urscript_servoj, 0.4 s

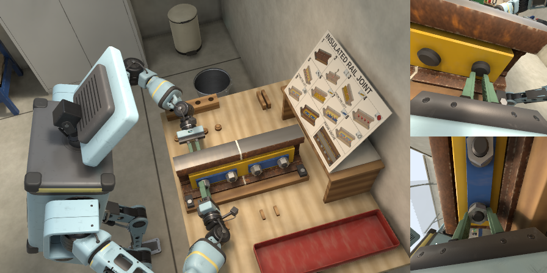R joints 91 50 -98 98 7 43 -51, 456 -71 101, -2 100 0, 26 1 -97, 35. L joints 93 53 -88 110 -50 33 -68, 457 75 97, 2 -90 -43, -100 -3 1, 16. Torso joints 408. Base. Camera 458 -764 1316, 4 61 -79, 97 -21 -12
servoj([1.5935, 0.8713, -1.7102, 1.7164, 0.1202, 0.7523, -0.8974]) # right
rq_move(173) # right
servoj([1.6277, 0.9298, -1.5325, 1.9138, -0.8711, 0.5676, -1.1871]) # left
rq_move(217) # left
set_torso([0.408])
set_base([0.000, 0.000, 0.0000])

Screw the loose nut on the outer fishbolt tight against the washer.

servoj([1.6149, 0.8717, -1.7433, 1.7222, 0.1632, 0.7478, -0.7464]) # right
rq_move(191) # right
servoj([1.6317, 0.9191, -1.5382, 1.9173, -0.8786, 0.5545, -1.1756]) # left
set_base([0.000, 0.000, 0.0006])
